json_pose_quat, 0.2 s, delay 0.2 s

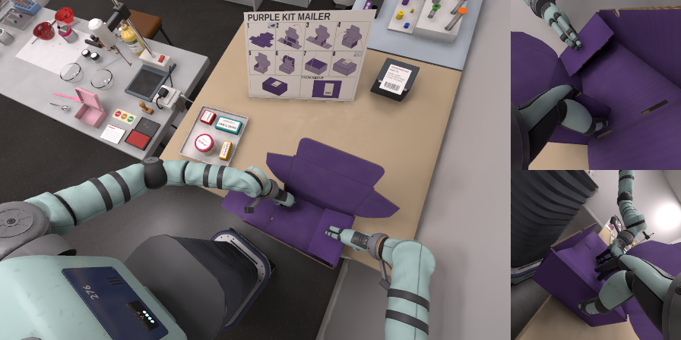R 467 -288 879, -2 12 -99, -17 98 12, 56, tips 13 10 104, 18 85 106, 4 73 104. L 459 -87 815, 0 0 -100, -42 91 0, 0, tips 16 -30 104, 19 -41 105, 3 -40 105. Base. Camera 346 -177 1623, 17 29 -94, 62 -77 -13
{"right": {"position": [0.467, -0.288, 0.879], "rotation": [0.003, 0.084, -0.995, -0.059], "gripper": 0.056, "thumb": [0.013, 0.010, 0.104], "index": [0.018, 0.085, 0.106], "middle": [0.004, 0.073, 0.104]}, "left": {"position": [0.459, -0.087, 0.815], "rotation": [0.000, 0.218, -0.976, -0.001], "gripper": 0.000, "thumb": [0.016, -0.030, 0.104], "index": [0.019, -0.041, 0.105], "middle": [0.003, -0.040, 0.105]}, "base": [0.000, 0.000, 0.000]}

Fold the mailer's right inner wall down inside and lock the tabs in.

{"right": {"position": [0.470, -0.282, 0.859], "rotation": [0.003, 0.080, -0.996, -0.031], "gripper": 0.052, "thumb": [0.013, 0.015, 0.104], "index": [0.018, 0.088, 0.105], "middle": [0.003, 0.073, 0.105]}, "left": {"position": [0.460, -0.085, 0.798], "rotation": [-0.002, 0.218, -0.976, 0.000], "thumb": [0.014, -0.040, 0.102], "index": [0.017, -0.034, 0.102], "middle": [0.003, -0.039, 0.104]}}
